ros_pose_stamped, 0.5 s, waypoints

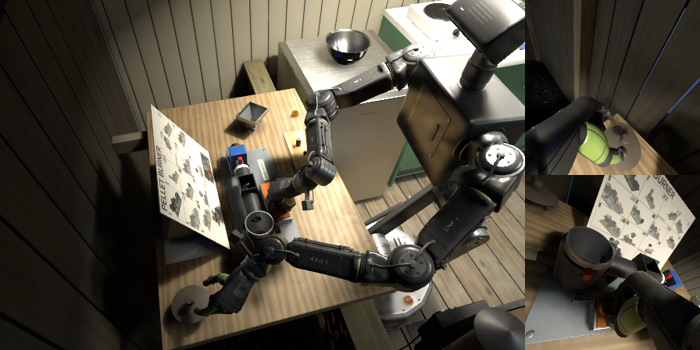R 517 63 51, 0 1 -100, 93 -36 -1, 9, tips 10 28 123, 16 60 125, 7 44 66, -10 41 58, -21 40 52. L 756 327 110, 72 -26 -65, -33 -94 2, 35, tips 15 -12 124, 15 -81 125, 6 -44 74, -10 -40 66, -21 -39 60. Base. Camera 651 668 970, -8 -63 -77, -99 14 0
right_pose: {position: {x: 0.5168, y: 0.0625, z: 0.0509}, orientation: {x: -0.823, y: -0.568, z: -0.002, w: 0.007}}
right_gripper: {position: 0.0087}
right_thumb: {thumb_x: 0.0101, thumb_y: 0.0282, thumb_z: 0.1234}
right_index: {index_x: 0.0156, index_y: 0.0596, index_z: 0.1254}
right_middle: {middle_x: 0.0066, middle_y: 0.0442, middle_z: 0.0655}
right_ring: {ring_x: -0.0096, ring_y: 0.0407, ring_z: 0.0580}
right_little: {little_x: -0.0212, little_y: 0.0403, little_z: 0.0525}
left_pose: {position: {x: 0.7561, y: 0.3270, z: 0.1095}, orientation: {x: 0.895, y: -0.151, z: 0.413, w: 0.078}}
left_gripper: {position: 0.0352}
left_thumb: {thumb_x: 0.0148, thumb_y: -0.0123, thumb_z: 0.1243}
left_index: {index_x: 0.0151, index_y: -0.0814, index_z: 0.1253}
left_middle: {middle_x: 0.0065, middle_y: -0.0436, middle_z: 0.0739}
left_ring: {ring_x: -0.0098, ring_y: -0.0405, ring_z: 0.0659}
left_little: {little_x: -0.0210, little_y: -0.0388, little_z: 0.0597}
base: {forward: 0.0000, left: 0.0000, turn_left: 0.000}

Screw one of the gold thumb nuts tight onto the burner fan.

right_pose: {position: {x: 0.5167, y: 0.0591, z: 0.0502}, orientation: {x: -0.825, y: -0.566, z: -0.001, w: 0.007}}
right_gripper: {position: 0.0000}
right_thumb: {thumb_x: 0.0203, thumb_y: 0.0639, thumb_z: 0.1083}
right_index: {index_x: 0.0229, index_y: 0.0233, index_z: 0.1063}
right_middle: {middle_x: 0.0066, middle_y: 0.0447, middle_z: 0.0635}
right_ring: {ring_x: -0.0101, ring_y: 0.0427, ring_z: 0.0556}
right_little: {little_x: -0.0210, little_y: 0.0408, little_z: 0.0518}
left_pose: {position: {x: 0.7564, y: 0.3257, z: 0.1097}, orientation: {x: 0.895, y: -0.150, z: 0.413, w: 0.079}}
left_gripper: {position: 0.0349}
left_thumb: {thumb_x: 0.0148, thumb_y: -0.0121, thumb_z: 0.1243}
left_index: {index_x: 0.0152, index_y: -0.0812, index_z: 0.1253}
left_middle: {middle_x: 0.0065, middle_y: -0.0434, middle_z: 0.0735}
left_ring: {ring_x: -0.0099, ring_y: -0.0406, ring_z: 0.0656}
left_little: {little_x: -0.0207, little_y: -0.0387, little_z: 0.0597}
base: {forward: -0.0001, left: -0.0001, turn_left: -0.001}
